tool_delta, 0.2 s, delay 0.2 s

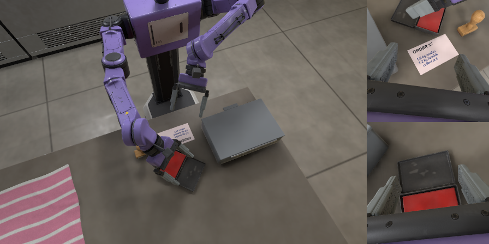R -17 717 195, 62 72 -31, -46 1 -89, 94. L 1 660 387, -22 62 -76, -96 0 27, 94. Camera 768, -1 89 46, 100 2 0

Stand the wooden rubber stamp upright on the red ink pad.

R478497405487488516462 L524496562493499507500
